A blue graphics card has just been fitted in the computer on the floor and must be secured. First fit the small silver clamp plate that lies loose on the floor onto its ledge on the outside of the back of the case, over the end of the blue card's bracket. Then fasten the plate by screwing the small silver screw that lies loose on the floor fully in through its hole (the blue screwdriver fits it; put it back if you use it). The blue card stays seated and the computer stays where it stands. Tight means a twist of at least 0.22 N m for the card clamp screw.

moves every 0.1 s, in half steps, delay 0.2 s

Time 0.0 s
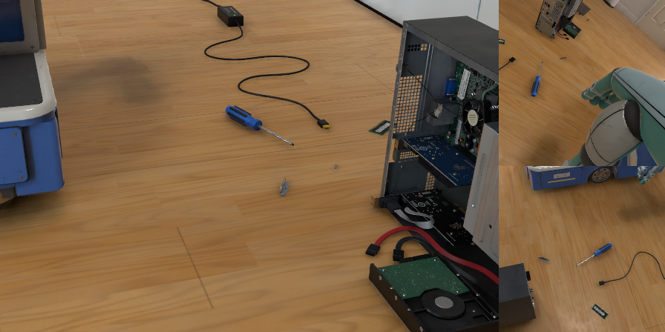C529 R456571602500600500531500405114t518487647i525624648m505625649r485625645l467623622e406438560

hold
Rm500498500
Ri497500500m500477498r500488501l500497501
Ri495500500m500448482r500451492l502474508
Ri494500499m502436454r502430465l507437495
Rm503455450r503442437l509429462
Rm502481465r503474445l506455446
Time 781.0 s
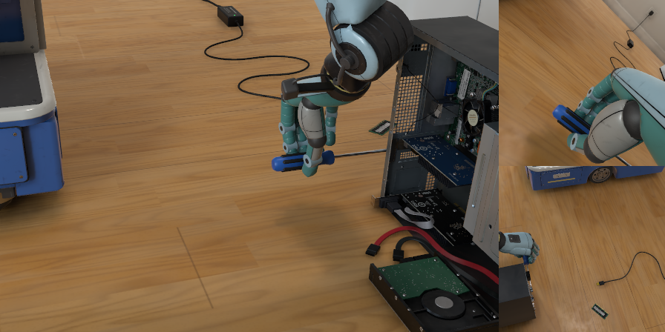C529 R524622478501599513462489592018t519538648i525575649m505574650r485572645l467571630e471484457

hold
hold
hold
hold
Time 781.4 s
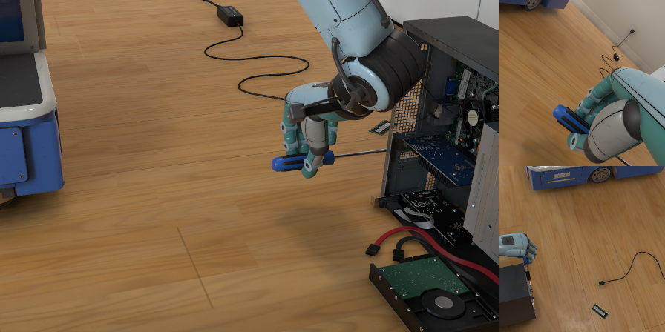C529 R524622478498598522462479590018t519538648i525575649m505574650r485572645l467571630e467494455

R498498499498502499500
R497498498495502497500
R492496498492500498500
R492496498490500496500
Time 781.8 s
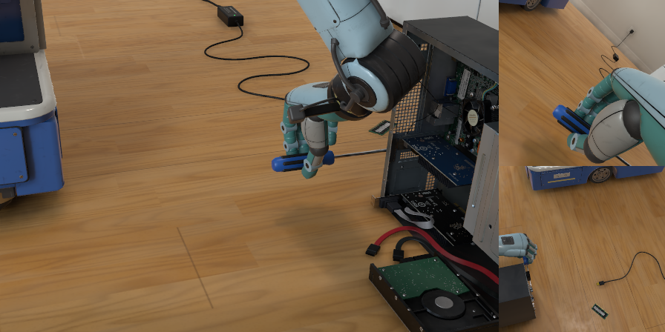C529 R524622478499598521463480591019t518538648i525575649m505574650r485572645l467571630e467492455

R491498499
hold
hold
hold
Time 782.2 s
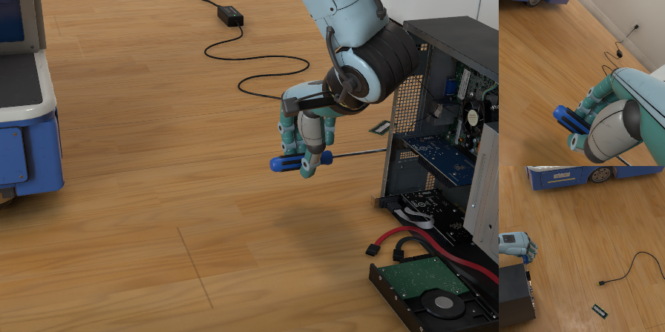C529 R523622478501598517463484591019t518538648i525575649m505574650r485572645l467571630e470487455

hold
R496498500
R493498500
R493498500
hold
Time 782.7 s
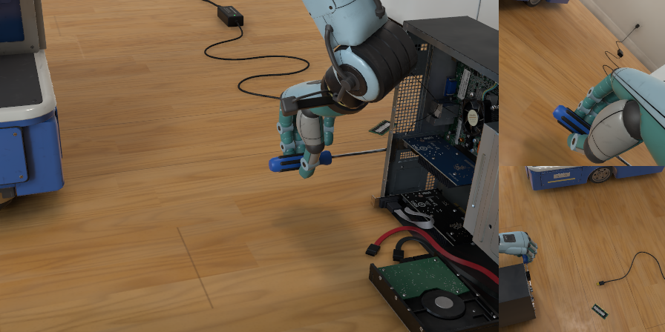C529 R523622478501599517462484591019t518538648i525575649m505574650r485572645l467571630e470486455

hold
R498500499
hold
hold
